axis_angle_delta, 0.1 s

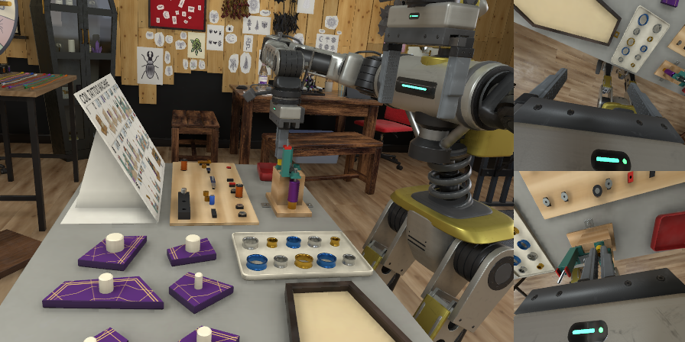R 323 -173 128, 0 0 -100, -17 -98 0, 7. L 328 252 319, 0 0 -100, 0 -100 0, 110. Base. Camera 728 706 383, -35 -89 -30, -94 35 7

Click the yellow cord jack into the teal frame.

right position: 0.0 -0.1 -0.6; rotation: 0.56 0.70 -0.44 0.1; gripper: 0.0
left position: 0.0 0.0 0.0
base: 0.0 0.0 0.0
